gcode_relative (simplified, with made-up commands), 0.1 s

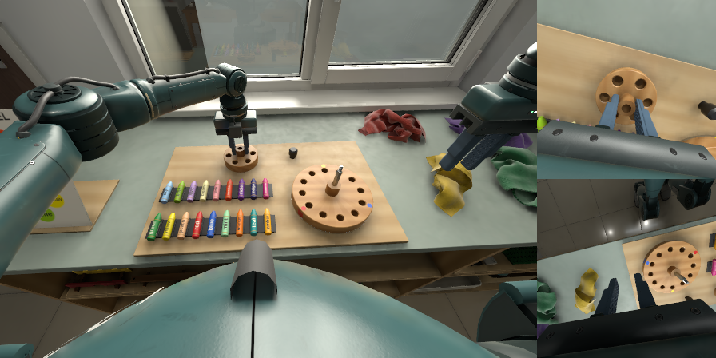R 336 -337 232, 0 0 -100, 0 100 0, 29. L 588 59 59, 0 -1 -100, 1 -100 1, 27. Base. Head -3 49. Camera 108 -4 466, 66 -3 -75, -5 -100 0

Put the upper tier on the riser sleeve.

T1 G91 G1 X0.2 Y-0.9 Z0.8
T2 G91 G1 X-8.8 Y-12.3 Z11.0 A0.1 B0.1 C1.3 S18.4
